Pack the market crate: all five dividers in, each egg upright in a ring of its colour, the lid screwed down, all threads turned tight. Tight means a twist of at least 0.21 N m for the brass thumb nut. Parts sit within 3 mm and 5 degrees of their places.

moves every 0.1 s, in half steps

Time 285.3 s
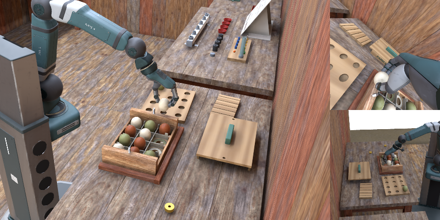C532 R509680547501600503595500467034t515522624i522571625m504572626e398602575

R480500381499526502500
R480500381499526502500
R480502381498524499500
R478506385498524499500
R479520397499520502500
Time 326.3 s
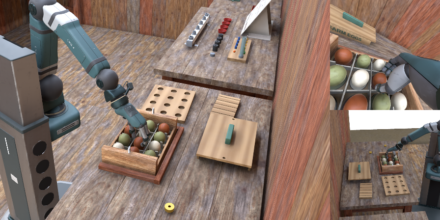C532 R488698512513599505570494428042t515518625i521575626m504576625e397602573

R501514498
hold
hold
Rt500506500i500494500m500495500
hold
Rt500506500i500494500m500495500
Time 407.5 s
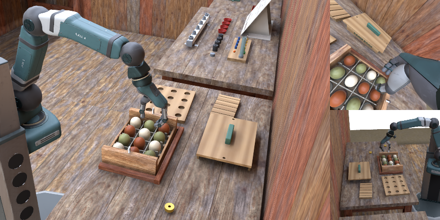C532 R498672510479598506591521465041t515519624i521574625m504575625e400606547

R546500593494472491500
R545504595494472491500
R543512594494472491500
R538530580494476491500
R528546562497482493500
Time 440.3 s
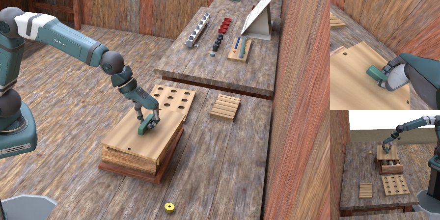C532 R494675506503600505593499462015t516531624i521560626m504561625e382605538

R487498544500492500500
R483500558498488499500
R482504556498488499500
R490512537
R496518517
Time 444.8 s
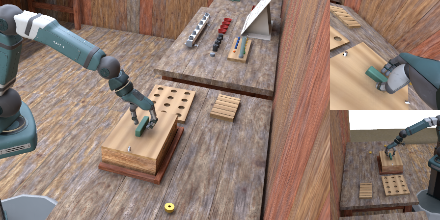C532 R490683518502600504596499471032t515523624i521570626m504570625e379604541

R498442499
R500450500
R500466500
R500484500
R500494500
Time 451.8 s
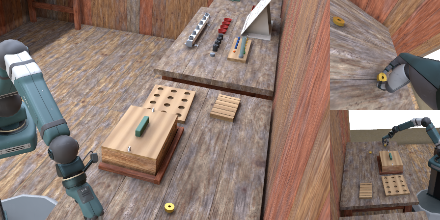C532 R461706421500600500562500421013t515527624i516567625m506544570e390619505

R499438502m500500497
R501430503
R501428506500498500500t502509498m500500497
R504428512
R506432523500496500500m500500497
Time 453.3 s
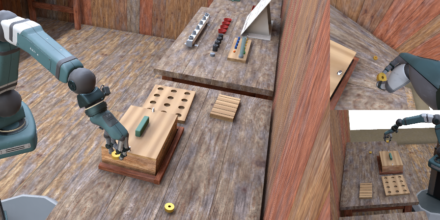C532 R474674465500600499581500441014t515527624i516567625m506545563e379606531

R532500603501480498500
R531502595501482498500
R526504580502484501500
R518512553502490501500
R510518528
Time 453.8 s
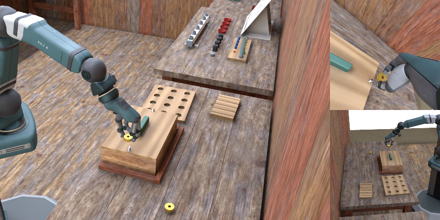C532 R480676486500600500589500454014t515527624i516566625m506545563e376604536

R504514512500498500500
R501504506500498500500
hold
hold
R502500501
hold
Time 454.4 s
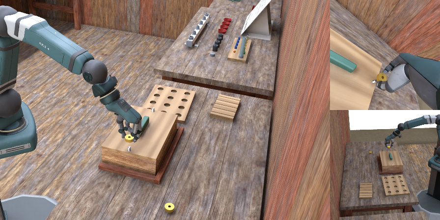C532 R481677488500600500589500455014t515527624i516566625m506545563e377604536

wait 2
R500502500
R501506498
R501510498
R500512500
R500512500
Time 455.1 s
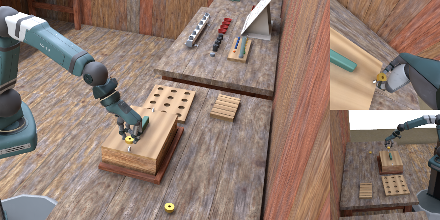C532 R481679487500600500589500455014t515527624i516566625m506545563e377604536

R500512500
R500510500
R500510500
R500510500
R500512500
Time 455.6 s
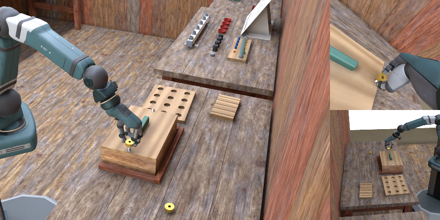C532 R481682487500600500589500455014t515527624i516566625m506545563e378605535

R500512500
R500510500
R500510500
R500510500
R500508500
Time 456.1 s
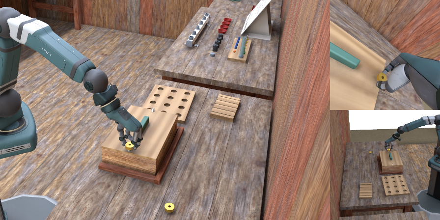C532 R481685487500600500589500455014t515527624i516566625m506545563e379605535

hold
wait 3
Rt501508498
Rt500500499i500500499m500500502
Rt500495500i500505500
Rt496496500i504504500m500500503
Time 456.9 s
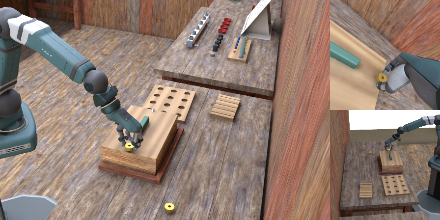C532 R481686487500600500589500455018t515524624i516569625m506545564e379605535

Rt490499500i510501500m500500503
Rt485505500i515496500
Rt485508500i514493500
Rt492509500i508492500m500500501
Rt500510500i499491499m500500501
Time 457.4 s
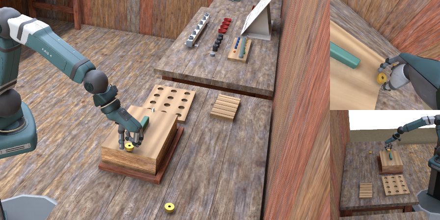C532 R481686487500600500589500455008t498530624i533562625m506545567e379605535

Rt507510499i495490498m500500502
Rt508509499i494491498
Rt508506500i495494499
Rt509505500i495495498
Rt510505499i494495498
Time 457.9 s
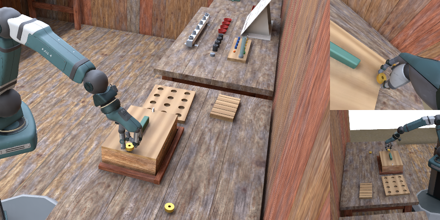C532 R481686487500600500589500455005t501532624i529560625m506545569e379605535

Rt511505499i493496498
Rt512505498i492496497
Rt513506498i492495497
R500500500t513508498i493493498
Rt511509498i495492498
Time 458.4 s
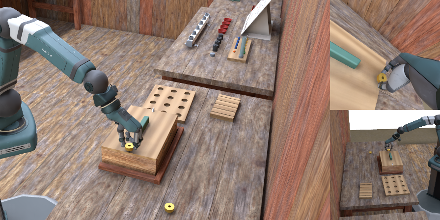C532 R481686487500600500589500455013t512527625i517566625m506545569e379605535

Rt509510498
Rt504498500i498502500
Rt502495500i499505500
Rt499496500i501505500
Rt492498500i507502500
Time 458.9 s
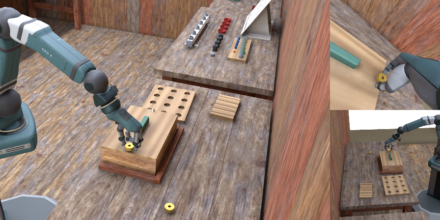C532 R481686487500600500589500455020t516523625i515570625m506545569e379605535

Rt485503500i514497500
Rt482507500i516493500
Rt488509499i512492499
Rt497510499i504492499
Rt505510499i497490498
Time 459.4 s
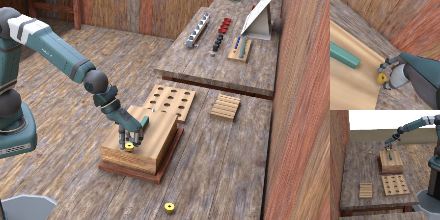C532 R481686487500600500589500455006t498532624i533561625m506545569e379605535

Rt508510499i494490498
Rt509506500i495494499
Ri495495499
Rt509505499i494496498
Rt510505499i493496498
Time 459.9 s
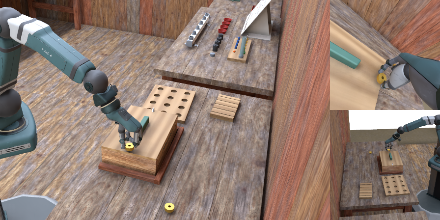C532 R481686488500600500589500455007t502531624i528561625m506545569e379605535

Rt512505498i493496497
Rt513506498i493495498
Rt513508498i493494498
Rt511509498i493493498
Rt509510498
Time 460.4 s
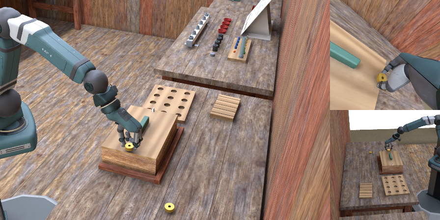C532 R481686487500600500589500455013t514526625i516565625m506545569e379605535

Rt504500500i497502500
Rt503496499i499505500
Rt501496499i499505500
R500500500t496497500i504503500
Rt488501500i512499500
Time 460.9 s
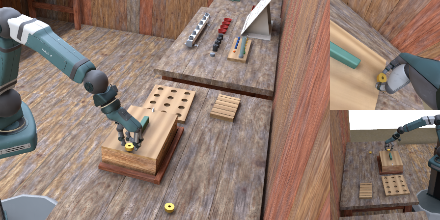C532 R481686487500600500589500455020t514522624i517570625m506545569e379605535

Rt483506500i517495500
Rt485509500i515492500
Rt493509500i507492499
Rt501510500i498491499
Rt507510499i494490498
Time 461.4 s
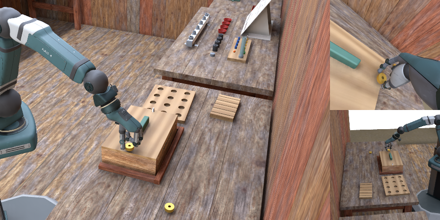C532 R481686487500600500589500455004t499533625i531559625m506545569e379605535

Rt509507500i494492499
Rt508505500i496495499
Rt508504499i495496498
Rt510505499i495497498
Rt511505498i493497497
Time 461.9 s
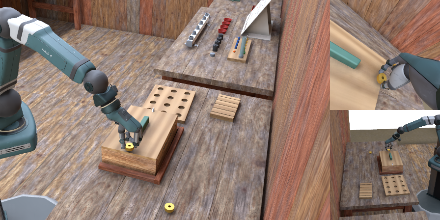C532 R481686487500600500589500455007t503531624i527560625m506545569e379605535

Rt512505498i493496498
Rt512506498i492495498
Rt512508498i494494498
Rt510509498i495493498
Rt506500500i497502500
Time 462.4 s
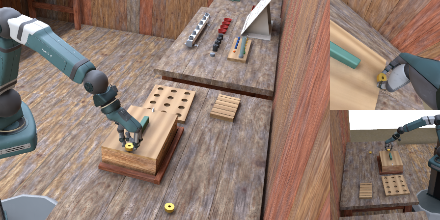C532 R481686487500600500589500455013t514527625i515565625m506545569e379605535

Rt504497500i498504500
Rt503495500i499506500
Rt498496500i501504500
Rt490499500i508501500
Rt484504500i515496500
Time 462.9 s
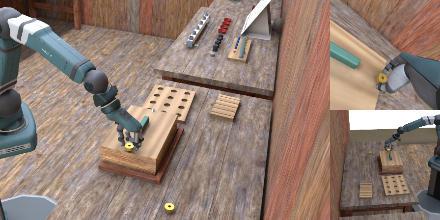C532 R481686487500600500589500455020t511522625i520570626m506545569e379605535

Rt483508500i516492500
Rt489509499i510492499
Rt498510499i502491499
Rt506510499i496490498
Rt508510499i494490498
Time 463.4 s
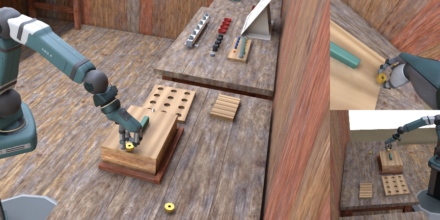C532 R481686487500600500589500455002t500534624i530558625m506545569e379605535

Rt508505500i495495499
Rt508504500
Rt510504499i495496498
Rt511504499i494496498
Rt512505499i493497498
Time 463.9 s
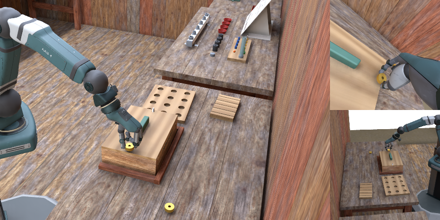C532 R481686487500600500589500455008t504530624i526561625m506545569e379605535

Rt512506498i492496497
Rt513507498i493494498
Rt512508498i494493498
hold
Rt505499500i498502500
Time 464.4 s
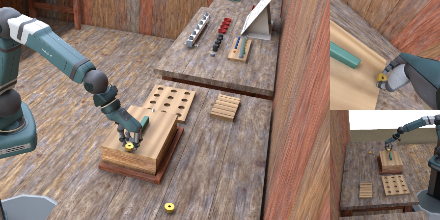C532 R481686487500600500589500455013t515527625i515566625m506545569e379605535

Rt503496500i499505500
Rt501495500
Rt493497500i505503500
Rt486501500i513498500
Rt482507500i517494500
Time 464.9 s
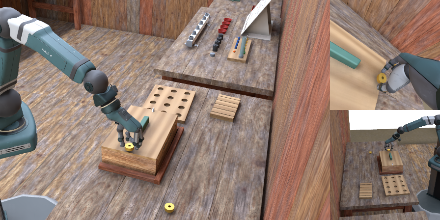C532 R481686487500600500589500455019t507523625i524569626m506545569e379605535

Rt486509499i513491499
Rt495510499i505491499
Rt503510499i497491498
Rt508510499i494490498
Rt509506500i495494499
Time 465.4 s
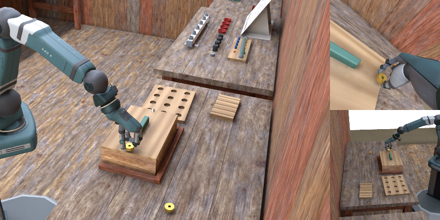C532 R481686487500600500589500455003t500533624i530559625m506545569e379605535

Ri495495499
Rt509505499i495495498
Rt510505499i494496498
Rt511505499i493496498
Rt513505499i493496498
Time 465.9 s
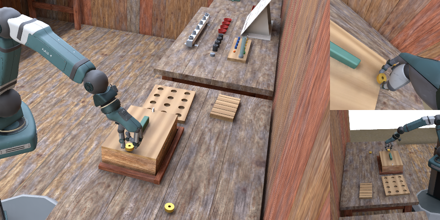C532 R481686488500600500589500455010t504529624i524563626m506545569e379605535

Rt513507498i492494498
Rt512508498i493493498
Rt510509498
Rt506500500i497501500
Rt504497500i499504500
